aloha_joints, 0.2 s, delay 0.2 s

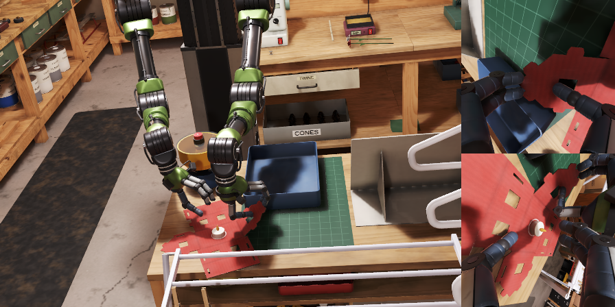R joints -21 34 69 8 -94 -44, 682 106 71, 33 72 -62, 26 56 79, 60, tips 0 -39 145, 12 38 147, -12 38 147. L joints -2 43 53 2 -95 117, 680 273 55, -26 55 -79, 34 -72 -61, 37, tips 0 28 129, 12 -27 131, -12 -26 131. Torso joints 630. Base. Camera 2152 609 1078, -85 -23 -48, -19 97 -13
[-0.033, 0.757, 0.929, 0.038, -1.657, 2.049, 0.29, 0.000, 0.028, 0.129, 0.012, -0.027, 0.131, -0.012, -0.026, 0.131, -0.363, 0.586, 1.200, 0.144, -1.634, -0.759, 0.47, 0.000, -0.039, 0.145, 0.012, 0.038, 0.147, -0.012, 0.038, 0.147, 0.630, 0.000, 0.000, 0.000]

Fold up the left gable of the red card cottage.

[0.064, 0.658, 1.090, 0.265, -1.630, 1.981, 0.17, 0.000, 0.018, 0.125, 0.012, -0.020, 0.128, -0.012, -0.020, 0.128, -0.362, 0.587, 1.197, 0.146, -1.632, -0.764, 0.48, 0.000, -0.039, 0.146, 0.012, 0.038, 0.147, -0.012, 0.038, 0.147, 0.630, 0.000, 0.000, 0.000]
